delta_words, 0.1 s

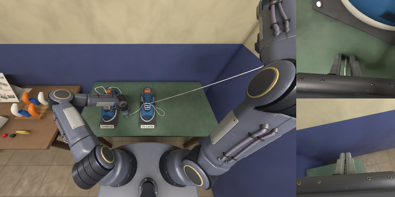R 519 243 372, 64 77 -9, -14 0 -99, 3. L -187 789 393, 0 100 0, -30 0 95, 19. Base. Head 0 54. Camera 803, 0 81 59, 100 0 0

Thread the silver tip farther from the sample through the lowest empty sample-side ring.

R right 0 close 3 L right 7 away 3 B500500500
